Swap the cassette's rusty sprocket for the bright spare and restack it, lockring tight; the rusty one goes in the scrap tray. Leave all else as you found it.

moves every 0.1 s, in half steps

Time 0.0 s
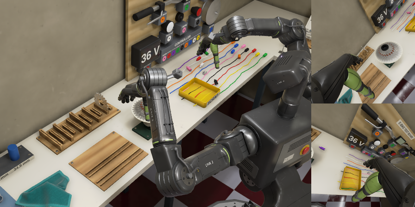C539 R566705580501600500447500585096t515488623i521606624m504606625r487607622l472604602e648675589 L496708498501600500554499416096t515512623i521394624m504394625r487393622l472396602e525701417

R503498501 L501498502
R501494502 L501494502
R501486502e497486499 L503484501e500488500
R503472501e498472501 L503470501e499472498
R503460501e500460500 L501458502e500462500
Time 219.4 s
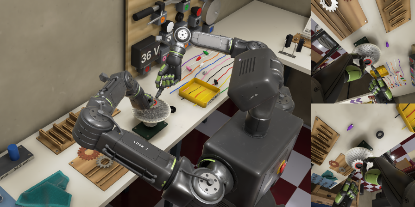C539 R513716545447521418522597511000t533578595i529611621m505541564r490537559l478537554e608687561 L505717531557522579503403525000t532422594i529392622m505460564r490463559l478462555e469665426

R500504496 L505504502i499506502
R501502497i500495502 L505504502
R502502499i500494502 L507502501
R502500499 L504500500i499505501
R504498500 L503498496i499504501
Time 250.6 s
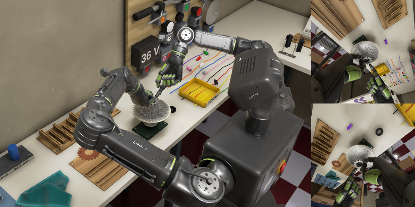C539 R513714542441522422523597510000t533578595i529610621m505541564r490537559l478537554e610686561 L506714533561522576504403524000t532422594i529390622m505460564r490463559l478462555e469668428

hold
hold
hold
R495494491500496500500 L503498496503496496500i500505502
R493494490504492498500i499495501 L503500494504492495500
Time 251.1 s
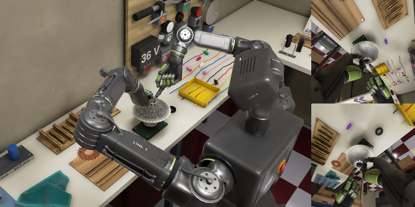C539 R513713542442522421523597509000t533578595i529610621m505541564r490537559l478537554e610685561 L506714533561521577503403524000t532422594i529390621m505460564r490463559l478462555e469668427

R492494489504488498500 L503500492506492495500
R494496488504490498500 L503500492508492494500
R494496488504494498500i499494502 L503502492508494494500e494506489
R494498488505496497500 L502504495509498495500
R496500488505498497500 L501504497509500495500i499504501
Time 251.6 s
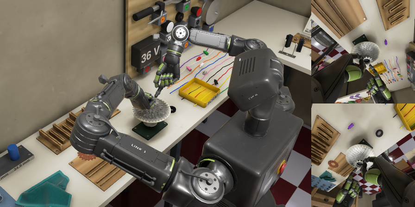C539 R512714541448527419525595516000t533578595i529610621m505541564r490537559l478537554e605684561 L506715531557516581499402520000t532422594i529391621m505460564r490463559l478462555e467668424

R497502490 L501504497508500494500
R496502493500500500500 L503502501
R497500495 L505498502
R500498496 L506496503
R502498495 L506498503i500505502
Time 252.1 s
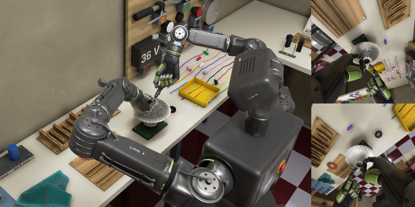C539 R512714541449530420527594518000t533578595i528609621m505541564r490537559l478537554e605684561 L506717532557512581497402517000t532422594i529390621m505460564r490463559l478462555e466670423

R503498496495500503500 L507496505500500500500
R502500499493500504500i500495502 L509496504497500504500
R503502501490498507500 L510494506496500505500
R502502499489498508500 L508494507493500504500i499505502
R501500497490500507500i499496502 L507496505495502503500
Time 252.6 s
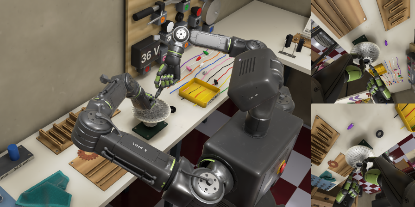C539 R512715542448525418524596514000t533578595i529608622m505541564r490537559l478537554e606686561 L506716532556518581500402522000t532422594i529390621m505460564r490463559l478462555e469667426

R499498494492500506500 L505496502496502502500
Ri499497501
R498498492
Ri500497501 L504498500504500498500
R498498492i500496501
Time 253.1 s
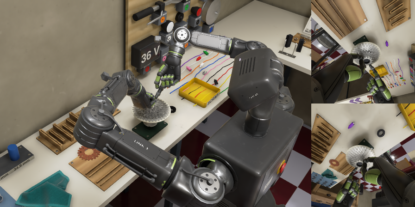C539 R513715543447521418522597511000t533578595i529611621m505541564r490537559l478537554e607687561 L507717533556522580502403525000t532422594i529390622m505460564r490463559l478462555e469666427

hold
Ri499495502
R497498495 L503496501
R498498496i499494502e497492499
R499498498e496496500 L501496497i500504501
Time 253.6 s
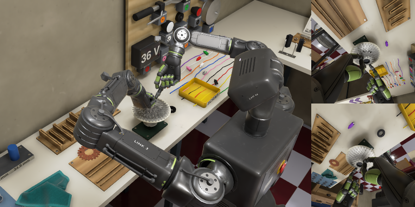C539 R513715543447521418522597511000t533578595i529610622m505541564r490537559l478537554e607686561 L507717533556522580502403525000t532422594i528391622m505460564r490463559l478462555e469666427

R502496499 L500496496
R502498499 L499496494i500503501
R503498501i500498501 L499498494
R503494501 L499494494i500501501
R503492501i500501500 L498492492i500499500
